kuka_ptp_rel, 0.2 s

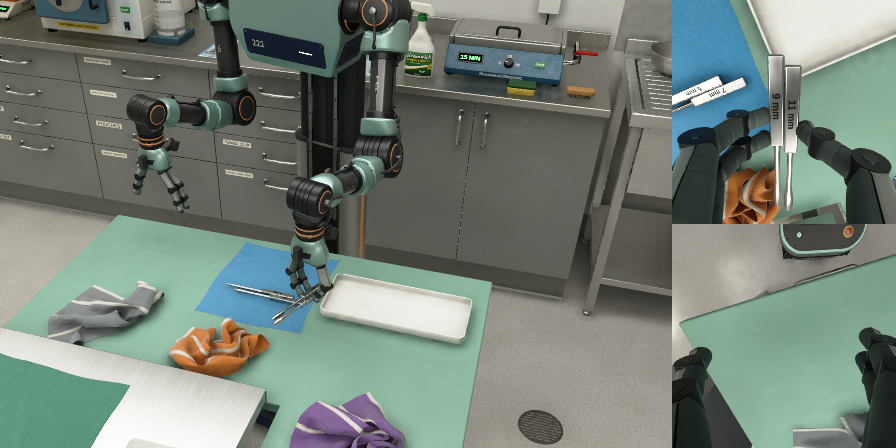R joints 0 -9 115 -10 -114 -94, 400 -204 958, 0 0 -100, 0 100 0, 126, tips 0 -75 146, 12 74 147, -12 74 147. L joints 17 11 88 11 -105 -103, 506 306 937, 0 0 -100, 22 97 0, 20, tips 0 19 145, 12 -19 146, -12 -18 146. Torso joints 860. Base. Camera 1507 936 1884, -73 -41 -55, -50 87 1

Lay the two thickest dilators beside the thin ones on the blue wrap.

L: PTP_REL {A1 -0.58, A2 -1.70, A3 1.05, A4 -1.67, A5 -0.48, A6 -7.05}
L: GRIP(5.1)
